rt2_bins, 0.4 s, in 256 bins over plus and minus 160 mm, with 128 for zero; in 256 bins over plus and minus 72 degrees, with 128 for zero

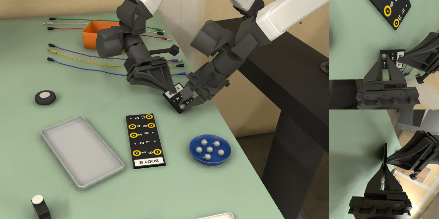R 449 -68 35, -15 85 -50, -25 45 85, 5. L 442 -9 26, 25 -45 -86, 47 -72 52, 13. Camera 776 644 563, -32 -73 -60, -93 38 3

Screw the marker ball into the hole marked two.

0 128 128 128 128 128 128 255 128 128 128 131 123 118 181
